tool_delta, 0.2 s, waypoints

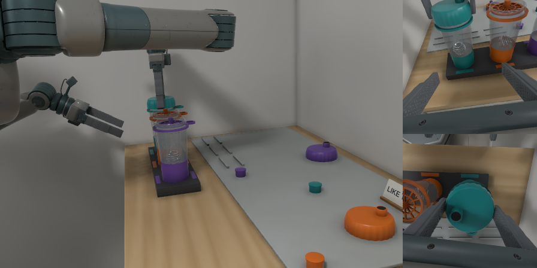R -154 225 1287, -1 100 0, -8 0 100, 93. L -296 295 1235, 85 50 16, 18 0 -98, 128. Base. Camera 427, -2 26 96, 100 7 0

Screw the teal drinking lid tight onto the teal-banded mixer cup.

R500500502501499575490 L500500500500500500500 B500500500
